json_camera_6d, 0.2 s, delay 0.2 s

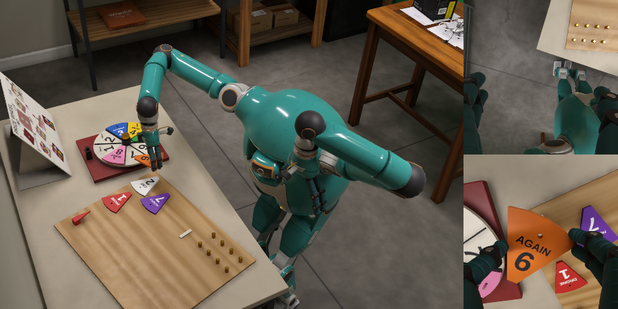R -289 17 1935, -1 75 66, 36 62 -70, 74, tips 0 -48 145, 12 41 147, -12 46 146. L 180 105 1415, -3 74 67, -68 -50 53, 126, tips 0 75 145, 12 -74 147, -12 -74 147. Base. Camera 1426, 3 -75 -67
{"right": {"position": [-0.289, 0.017, 1.935], "rotation": [0.932, -0.229, 0.282, 0.363, 0.618, -0.697], "gripper": 0.074, "thumb": [0.000, -0.048, 0.145], "index": [0.012, 0.041, 0.147], "middle": [-0.012, 0.046, 0.146]}, "left": {"position": [0.180, 0.105, 1.415], "rotation": [-0.732, 0.440, -0.521, -0.681, -0.504, 0.531], "gripper": 0.126, "thumb": [0.000, 0.075, 0.145], "index": [0.012, -0.074, 0.147], "middle": [-0.012, -0.074, 0.147]}, "base": [0.000, 0.000, 0.000]}

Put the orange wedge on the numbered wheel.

{"right": {"position": [-0.288, 0.017, 1.935], "rotation": [0.932, -0.229, 0.282, 0.363, 0.618, -0.697], "gripper": 0.059, "thumb": [0.000, -0.041, 0.145], "index": [0.012, 0.033, 0.146], "middle": [-0.012, 0.043, 0.146]}, "left": {"position": [0.180, 0.105, 1.415], "rotation": [-0.732, 0.440, -0.521, -0.681, -0.504, 0.531], "gripper": 0.126, "thumb": [0.000, 0.075, 0.145], "index": [0.012, -0.074, 0.147], "middle": [-0.012, -0.074, 0.147]}, "base": [-0.017, -0.059, -0.053]}
